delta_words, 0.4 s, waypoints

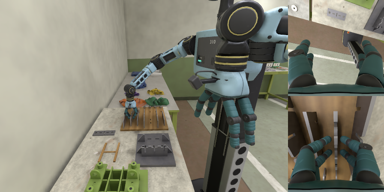R -115 534 998, 0 100 0, -100 0 1, 18, tips 19 -17 131, 19 17 131, -19 17 131, -19 -17 131. L 179 191 305, 0 100 0, -23 0 97, 112, tips 19 66 131, 19 -66 131, -19 -66 131, -19 66 131. Base. Camera 583, -1 35 94, 100 3 0

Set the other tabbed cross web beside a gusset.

R down 1 near 1 close 7t500505500i500495500m500495500r500505500 L right 0 tipaway 0 B500500500
